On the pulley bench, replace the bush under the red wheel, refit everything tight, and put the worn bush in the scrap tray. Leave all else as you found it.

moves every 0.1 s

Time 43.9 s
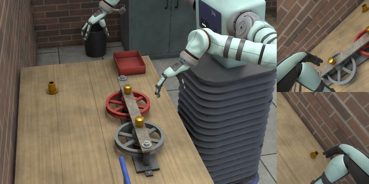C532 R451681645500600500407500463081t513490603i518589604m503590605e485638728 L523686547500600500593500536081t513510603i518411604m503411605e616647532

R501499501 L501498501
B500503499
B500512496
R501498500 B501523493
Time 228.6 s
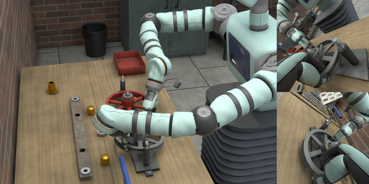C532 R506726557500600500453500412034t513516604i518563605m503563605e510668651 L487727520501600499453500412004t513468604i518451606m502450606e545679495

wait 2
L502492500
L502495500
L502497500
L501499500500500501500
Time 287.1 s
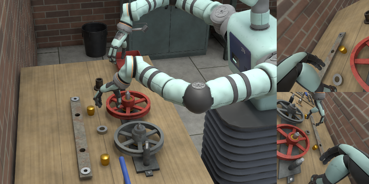C532 R475699631499600500430499429039t513514604i518565605m504564605e537655703 L467714562500600500599500487054t513494604i518427606m503427605e541664501

R503497544499547499500 L476538489500470501500
R502498541499540499500 L488538493499476501500
R502498531500529500500 L496530496499484501500
R502498520501518500500 L500521498499490501500e498509513
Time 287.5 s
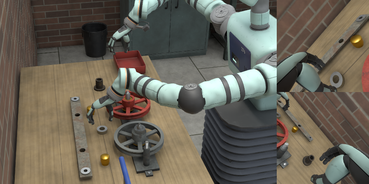C532 R476699647499600499403499474039t513514604i518565605m504564605e547648710 L461728560500600500598500519054t513494604i518427606m503427605e538671511

R501498510501509500500 L501511498
R501499502500503500500 L501502499500499500500
hold
hold
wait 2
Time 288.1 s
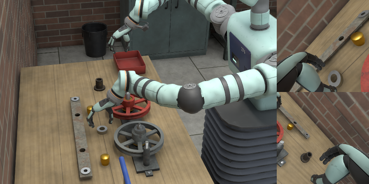C532 R476699649499600500402499479039t513514604i518565605m504564605e548648710 L461730560500600500598500521054t513494604i518427606m503427605e537672513

hold
R502498499
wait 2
R501498499 L502504501t500499500i500501500m500501500
L503510502t500493500i500502500m500502500
L503513501t500499500i500501500m500501500
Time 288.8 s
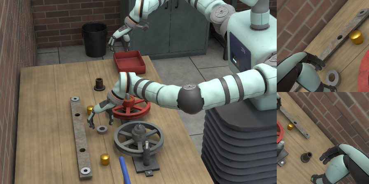C532 R476699649499600500402499479039t513514604i518565605m504564605e548648710 L461733560500600500598500521052t513493604i518428606m503428605e538674514

L502513500
L501510500
L501506499
hold
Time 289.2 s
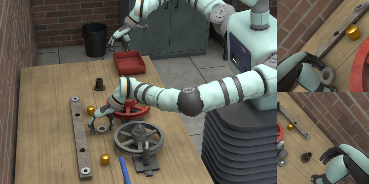C532 R476699649499600500402499479039t513514604i518565605m504564605e548648710 L461738561500600500598500521052t513493604i518428606m503429605e538676515

hold
hold
hold
L501500500t500497500i500502500m500503500
Lt500495500i500504500m500505500
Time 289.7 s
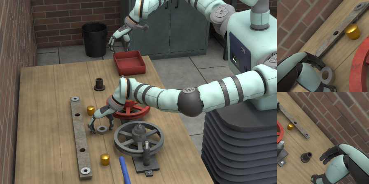C532 R476699649499600500402499479039t513514604i518565605m504564605e548648710 L461738561500600500598500521050t513492604i518429606m504430605e538677515

L502500499t500495500
L502499499t500495500i500504500m500505500
Lt500496500i500505500m500505500
Lt500496500m500505500
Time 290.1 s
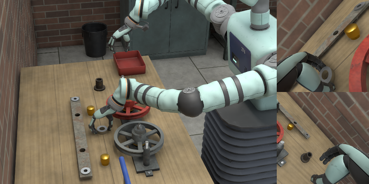C532 R476699649499600500402499479039t513514604i518565605m504564605e548648710 L461738561500600500598500521039t513486604i518433606m504436605e538677515

Lt500496500i500505500m500505500
Lt500496500i500506500m500505500
Lt500501500i500506500m500502500
Li500507500m500499500
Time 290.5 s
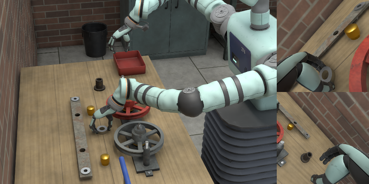C532 R476699649499600500402499479039t513514604i518565605m504564605e548648710 L461738561500600500598500521036t513486605i518437606m504439606e538677515

Lt500496499i500503499m500502499
Lt501488498i500506498m500504499
Lt501482497i499509498m500506499
L502498499t501482497i499511498m500506499
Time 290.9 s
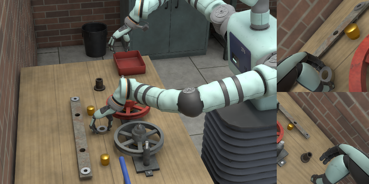C532 R476699649499600500402499479039t513514604i518565605m504564605e548648710 L461738561500600500598500521033t513484604i518438605m503439605e538677515

L502491499
L501483499m500507498
L501476500t500489498i500508498m500505498
L502470500t500488497
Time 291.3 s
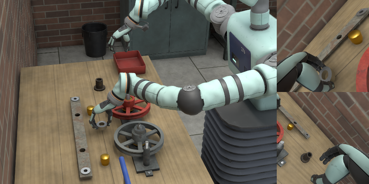C532 R476699649499600500402499479039t513514604i518565605m504564605e548648710 L462731561500600500598500521033t513484605i518438605m503440605e538674514

L504460503t501486497i500509498m501505498
L507451508t501484496i499510498m501506498e497473499
L517453520t501483496e497472503
L526461532e497476509
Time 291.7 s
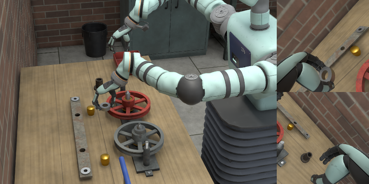C532 R476699649500600500402499479039t513514604i518565605m504564605e548648710 L466713567500600500598500521032t513484604i518438605m503440605e537663512

L532476541
L535490546
L534498544
L530501537
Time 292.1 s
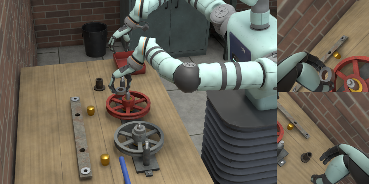C532 R476699649500600500402499479039t513514604i518565605m504564605e548648710 L481709586500600499598500521032t513484604i518438605m503440605e535658521

L522503526
L514503516
L507501507
hold
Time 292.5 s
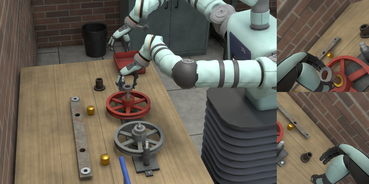C532 R476699649499600500402499479039t513514604i518565605m504564605e548648710 L485711592500600500598500521032t513484604i518438605m503440605e534658527

L502499499
hold
hold
L501502500501500500500
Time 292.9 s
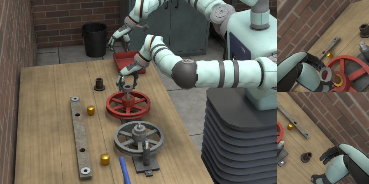C532 R476699649499600500402499479039t513514604i518565605m504564605e548648710 L486711592500600500598500521032t513484604i518438605m503440605e534658527

L501507500
L501508499
L502507499
L502506499
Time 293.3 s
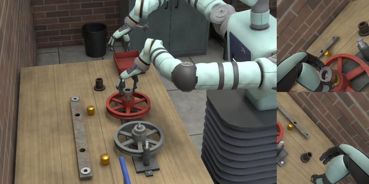C532 R476699649500600500402499479039t513514604i518565605m504564605e548648710 L486715592500600500598500521032t513484604i518438605m503440605e534661527

L502506499
L501507499
L501509499
L501509499
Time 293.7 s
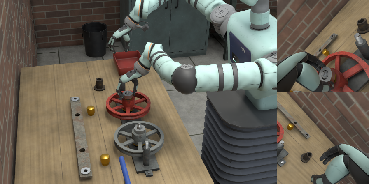C532 R476699649499600500402499479039t513514604i518565605m504564605e548648710 L485719593500600501598500521032t513484604i518438605m503440605e534663527

L502507499
L502503499
L501500499
hold
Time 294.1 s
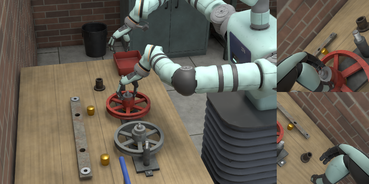C532 R476699649499600500402499479039t513514604i518565605m504564605e548648710 L486721593500600500598500521032t513484604i518438605m503440605e535665527

hold
L501499499500499500500t500488498i500508499m500505499
Lt500496500i500503500m500502500
Lt500501500i500499500m500499500
Lt500501500i500498500
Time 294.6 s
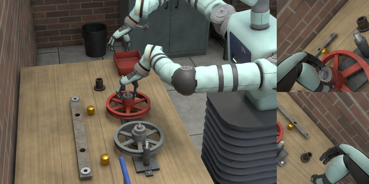C532 R476699649499600500402499479039t513514604i518565605m504564605e548648710 L486721593500600500598500522035t513486605i518437605m503439605e534665527

Lt500501500i500498500m500498500
L501497499t500502500i500497500m500497500
L501488499t500505500i500495500m500492500
L502478499500501500500t500509500i500492500m500489500
L502475499t500507500
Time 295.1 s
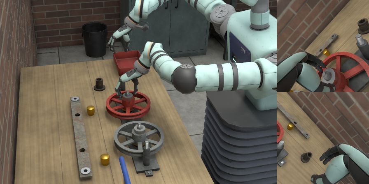C532 R476699649500600500402499479039t513514604i518565605m504564605e548648710 L485717592500600500598500521046t513490605i518432606m503432605e534662527

L502479500t500504500m500495500
L501487500
hold
L501498499
